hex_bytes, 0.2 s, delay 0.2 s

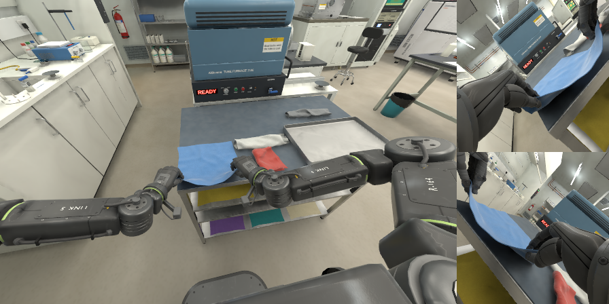R 26 452 340, -26 87 42, -45 -50 74, 0, tips 13 34 103, 18 47 104, 4 48 104, -10 43 102, -23 45 92. L -170 453 305, 7 87 49, -13 49 -86, 0, tips 13 -34 106, 18 -44 106, 3 -40 107, -11 -38 102, -23 -40 92. Base. Camera 505, 0 72 69, 100 0 0

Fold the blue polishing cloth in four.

7DE8E77348C17D8854FFF8008008008008008008008008008008008008008008007D272E7277537DA7ACFFF800800800800800800800800800800800800800800800800800800
